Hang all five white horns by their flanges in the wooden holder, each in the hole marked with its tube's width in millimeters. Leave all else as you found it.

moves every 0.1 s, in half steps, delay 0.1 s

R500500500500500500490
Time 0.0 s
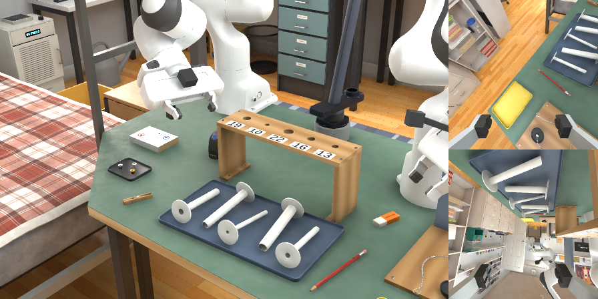C529 R481641553543552427583507555080e497532662 L578635457432571484502524597080e621531560

R502496496
R505488490500498502500
R510482477501492516500
R517482459501482534500
R526492448504470548500
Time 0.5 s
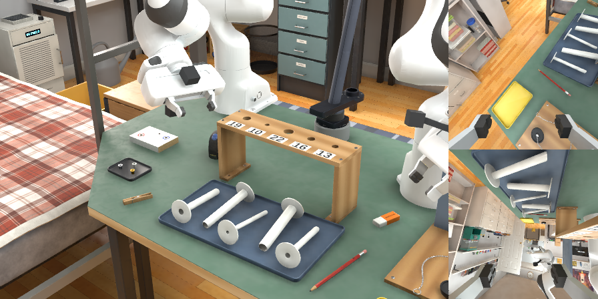C529 R483638550542556429580514558070e498532662 L578635457432571484502524597080e621531560

R526508444505460559500
R527518442507454561500
R529526442507452559500
R531532440508450557500
R529540438510446553500
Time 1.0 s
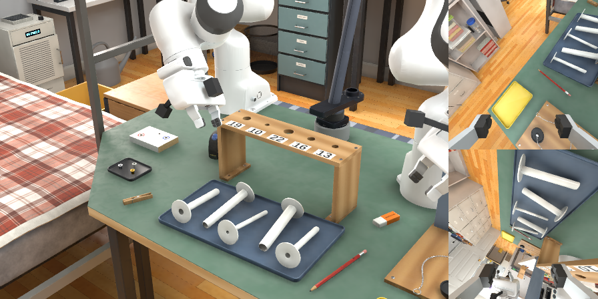C529 R490642535532580449534540585070e499536651 L578635457432571484502524597080e621531560

R527544438512444549500
R527548440515442545500
R527550442517440541500
R522554446519438538500
R518558447521436534500
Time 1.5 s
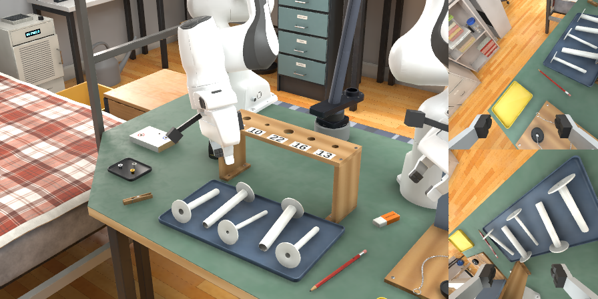C529 R497654518515596476467527590070e502546633 L578635457432571484502524597080e621531560

R516562447524436530500
R512562453520448522500
R509562459515462513500e514574445
R502550470508478507500
R501534484
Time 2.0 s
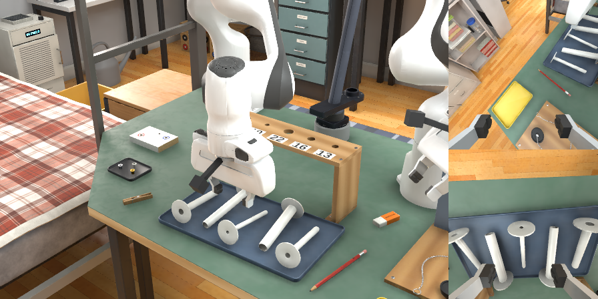C529 R500670506500600499425501566070e505566615 L578635457432571484502524597080e621531560

R496512494
hold
R500502500500500500500
hold
L500500500
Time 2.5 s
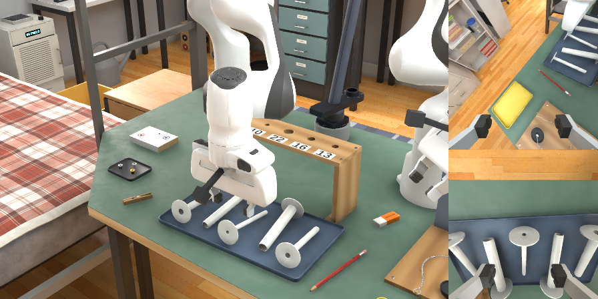C529 R500673504500600499424500565070e506570612 L578635457432571484502524597080e621531560

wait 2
R498508498
R494522494
R489542491
R487552487
R487552487
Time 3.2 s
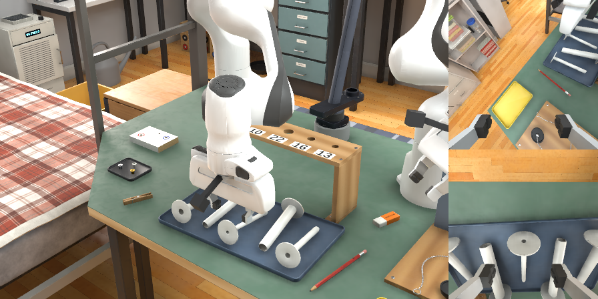C529 R498678503500600500424500565070e505574610 L578635457432571484502524597080e621531560

R489542489
R492526493
R498514496
hold
R500502500500500502500
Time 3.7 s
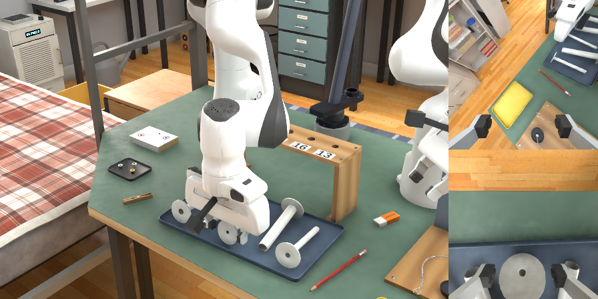C529 R496688501500600500424500565070e504582606 L578635457432571484502524597080e621531560

R500500500500500502475
hold
hold
hold
hold
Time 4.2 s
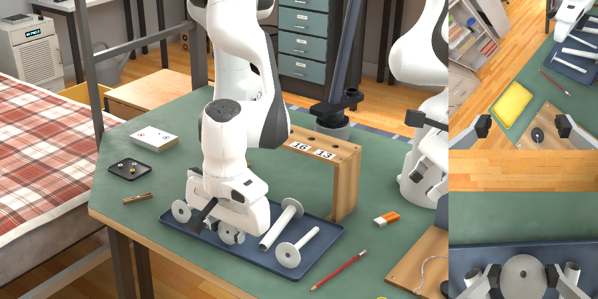C529 R496688501499600500424500565054e504582606 L578635457432571484502524597080e621531560

hold
R504484504
R505464510
R509432519496500504500
R506410529491500507500
R499390534485500513500
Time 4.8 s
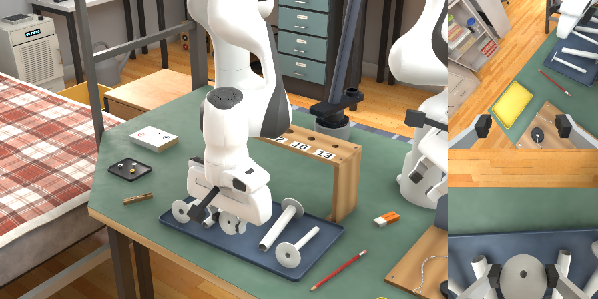C529 R497681503498600498424500565054e505575610 L578635457432571484502523597080e621531560

R491386541478502520500
R486388545474500526500
R482392549472500528500
R478398552468502530500
R480404555466502529500
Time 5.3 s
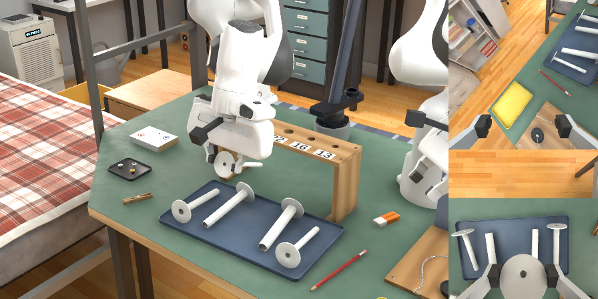C529 R495650514479595476424500566054e511549630 L578635457432571484502523597080e621531560

R490424557468500530500
R498444556472500528500e508462573
R507470545482500519500e506476551
R512488531491500507500
R514498525
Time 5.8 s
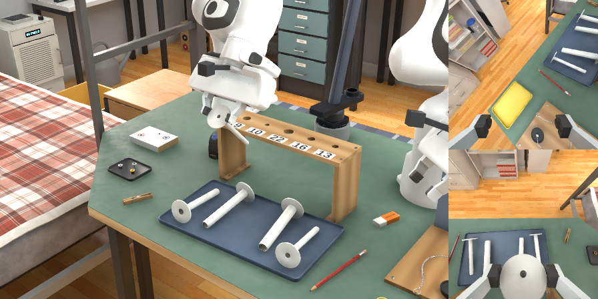C529 R493632529458577452425500566054e513536651 L578635457432571484502523597080e621531560

R520494526
R528480532504500500500
R537464539504500498500
R542462547506500496500
R544468552506500496500
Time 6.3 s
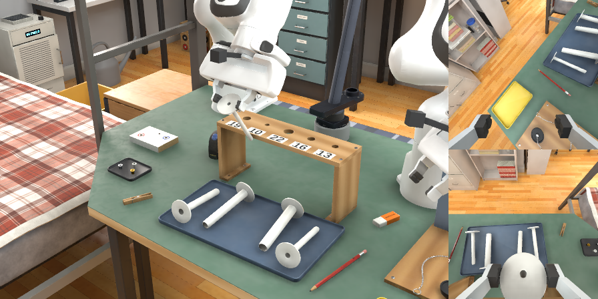C529 R500628537458577452425500566054e506532660 L578635457432571484502524597080e621531560

R546474552506500496500
R546476552506500496500
R544472552506502498500
R542470549
R542478547
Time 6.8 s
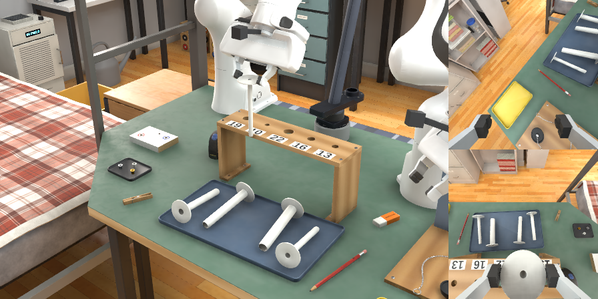C529 R512620551460580455425499566054e495530674 L578635457432571484502524597080e621531560

R542490547502500500500
R533500539
R522502526
R511502513
hold
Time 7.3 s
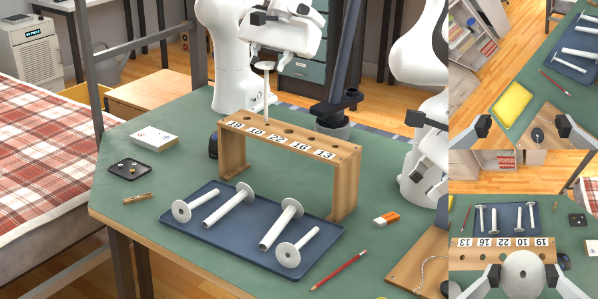C529 R521617562459580456425498566054e490530680 L578635457432571484502524597080e621531560

hold
hold
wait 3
R498506498502500498500
R496512498e497500492
R498514500500500498500
